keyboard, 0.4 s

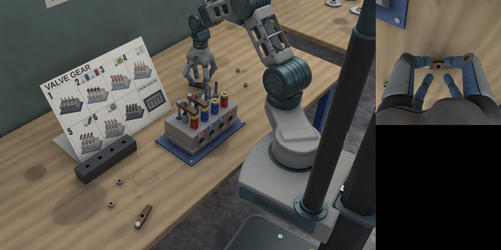R 43 956 1355, 0 100 0, -39 0 92, 45, tips 0 -32 158, 32 0 157, 0 32 157, -32 0 158. Base. Camera 996, -1 67 75, 100 1 0

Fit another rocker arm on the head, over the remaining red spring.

> f20
